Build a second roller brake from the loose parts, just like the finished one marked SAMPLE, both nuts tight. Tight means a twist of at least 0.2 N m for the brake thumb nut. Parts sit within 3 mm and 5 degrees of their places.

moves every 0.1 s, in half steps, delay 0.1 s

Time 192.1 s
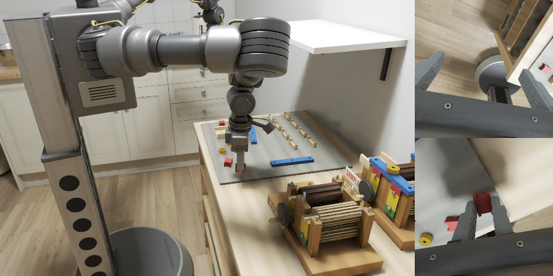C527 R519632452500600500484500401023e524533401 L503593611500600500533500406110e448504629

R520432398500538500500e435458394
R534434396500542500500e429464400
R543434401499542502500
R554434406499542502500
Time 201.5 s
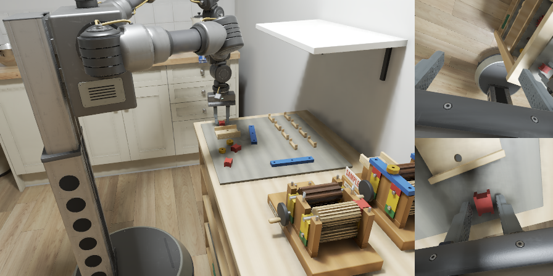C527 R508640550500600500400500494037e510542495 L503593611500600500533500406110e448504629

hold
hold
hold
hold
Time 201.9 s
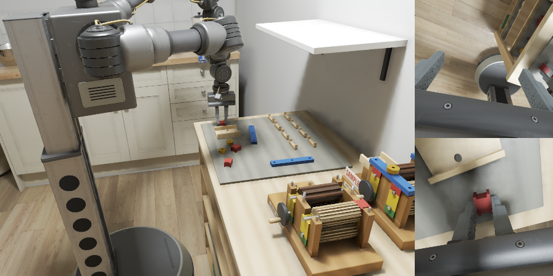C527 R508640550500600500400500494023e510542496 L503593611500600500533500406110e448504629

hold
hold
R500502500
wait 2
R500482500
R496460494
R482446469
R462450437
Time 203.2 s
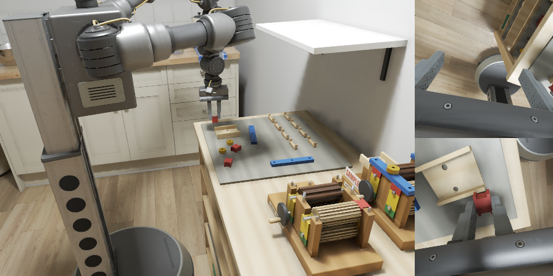C527 R499628534501600501400501494023e519534482 L503593610500600500533500406110e448504629

R470476369e535472412
R479476367497498501500e528454413
R492476364e526450403
R502478362497496501500e520460394
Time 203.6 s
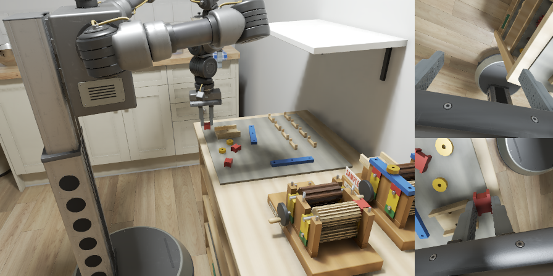C527 R492623509501600501400501492023e526528465 L503593611500600500533500406110e448504629

R512476365e518472375
R517478368499498502500e511478362
R520480389499498502500
R519486413
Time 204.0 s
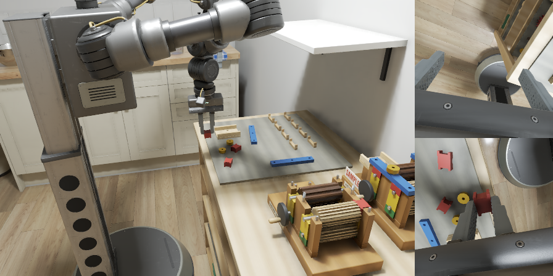C527 R494618479500600501401500490023e529521435 L503593611500600500533500406110e448504629

R520488429e490482412
R521488432497498501500e476428437
R525486428e459380462
R528482422e451380460
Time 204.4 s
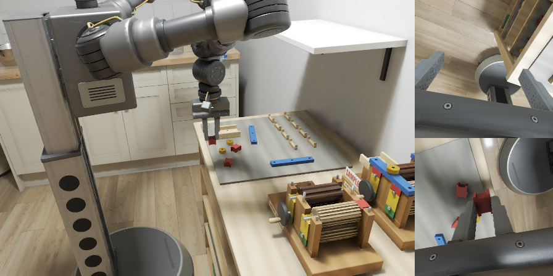C527 R498616467500600500401500489023e527516423 L503593610500600500533500406110e448504629

R529480419500500500500e455434420
R538480405500498500500e457504353
R549480388e446556308
R558480379500498500500e428580303
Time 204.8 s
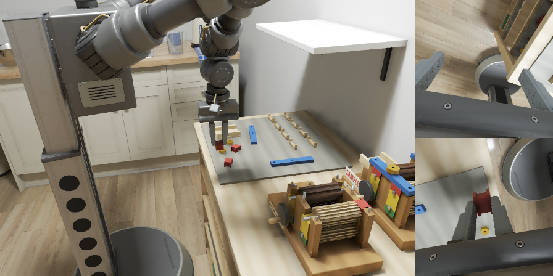C527 R505612448500600500401500487023e515505396 L503593611500600500533500406110e448504629

R562478377e416584328
R564474380498498499500e414568368
R564474385496498498500e423548403
R567474384e432530430
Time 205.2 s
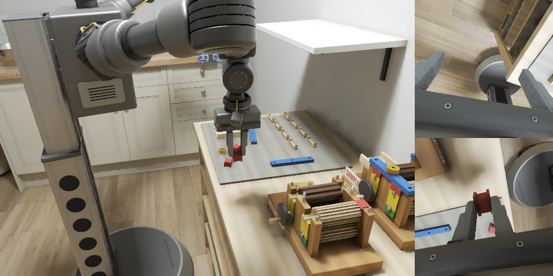C527 R516608427499600501401499486023e502517372 L503593610500600500533500406110e448504629

R571476384496498498500
R573478385
R575480385497498501500e478508482
R579484387e493494496
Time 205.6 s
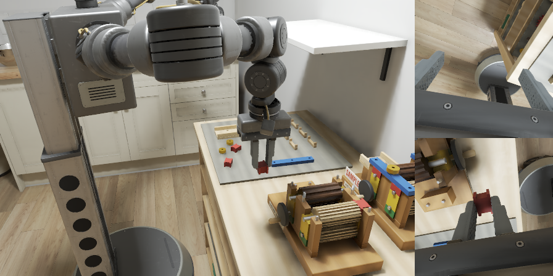C527 R529603405499600501401500484023e491523360 L503593610500600500533500406110e448504629

R579490392496498498500e505486507
R573500402
R562508417496498498500
R540524446
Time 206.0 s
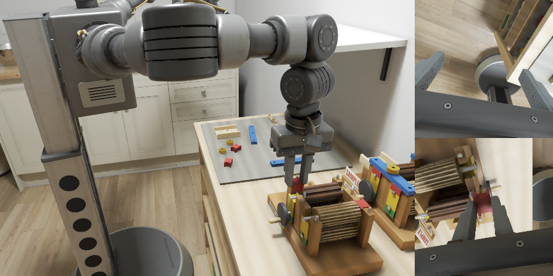C527 R544602384499600501401499483023e490522360 L503593611500600500533500406110e448504629

R519534476
R504530496
R502516501
R500506500
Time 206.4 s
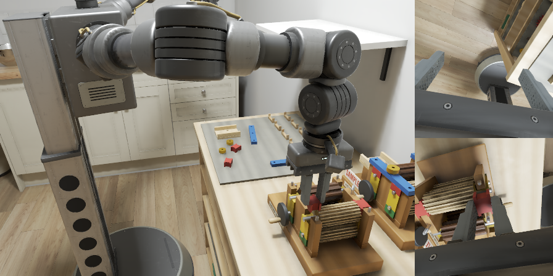C527 R549608377499600500402499483023e493523362 L503593610500600500533500406110e448504629

hold
hold
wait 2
R502502501
hold
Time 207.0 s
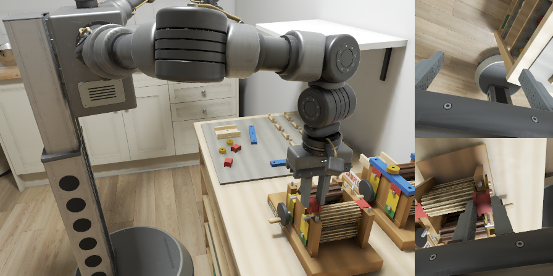C527 R549608377499600500402499483023e493523362 L503593610500600500533500406110e448504629

R500506500
R500506500
R498508499
R500506500
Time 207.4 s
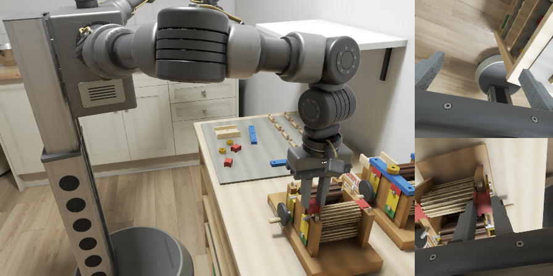C527 R549609377499600500402499483023e493524362 L503593610500600500533500406110e448504629

R500506500
R500506500
R499508502
R499508502e501512498
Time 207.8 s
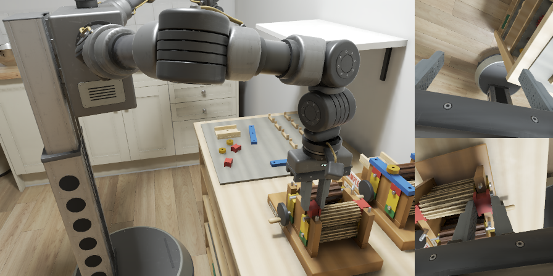C527 R549611377499600500402499483023e493524362 L503593610500600500533500406110e448504629

R500506500e501512498
R500506500502500501500e501512498
R500504500
hold
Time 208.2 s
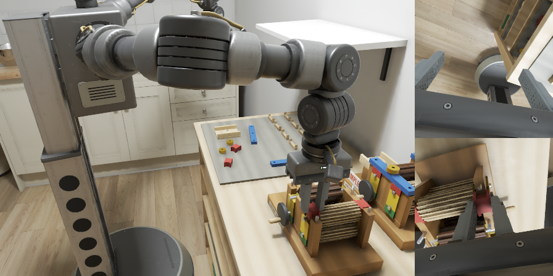C527 R549612377499600500402499483023e494526362 L503593610500600500533500406110e448504629

hold
R500500500500500500510
R500500500500500500508
hold
hold
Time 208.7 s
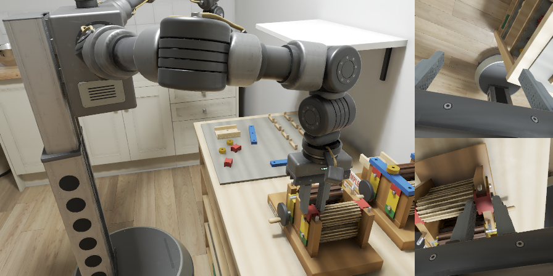C527 R549612377499600500401499483031e494526362 L503593610500600500533500406110e448504629

hold
hold
R500482500
R497464505500500500506
R487456530500504500500
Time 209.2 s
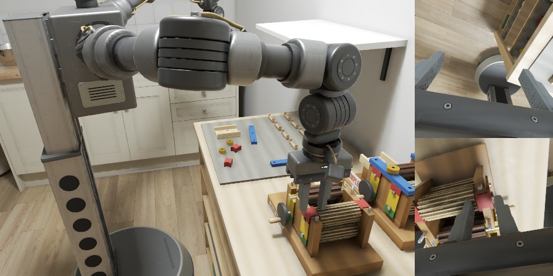C527 R549609377499600500402499483031e493525362 L503593610500600500533500406110e448504629

R475464559500508500500
R462478589500512500500
R456494606500514500500
R454508615500516500500e520486519
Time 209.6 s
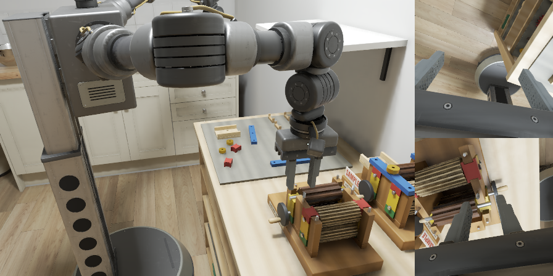C527 R543604392500600500401500490037e493524362 L503593610500600500533500406110e448504629

R454518615500516500500
R454528615502516501500
R453536613502514501500
R453540613502514501500
